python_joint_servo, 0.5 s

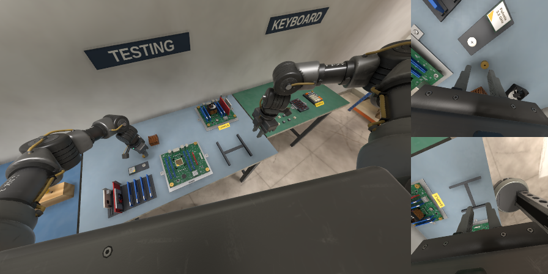R joints 95 50 -112 117 -72 -5 58, 441 -338 268, 0 0 -100, -99 -13 0, 28. L joints 62 24 -93 55 -64 -12 81, 562 283 55, -1 1 -100, 61 79 0, 38. Torso joints 931. Base. Camera 119 -14 814, 53 -11 -84, -20 -98 0
right.servo_j([1.659, 0.877, -1.960, 2.045, -1.256, -0.095, 1.010])
right.gripper.move(0.028)
left.servo_j([1.083, 0.424, -1.619, 0.958, -1.115, -0.218, 1.408])
left.gripper.move(0.038)
torso.move(0.931)
base.move(0.000, 0.000, 0.000)

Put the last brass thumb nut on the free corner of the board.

left.servo_j([1.053, 0.395, -1.616, 0.818, -1.063, -0.177, 1.377])
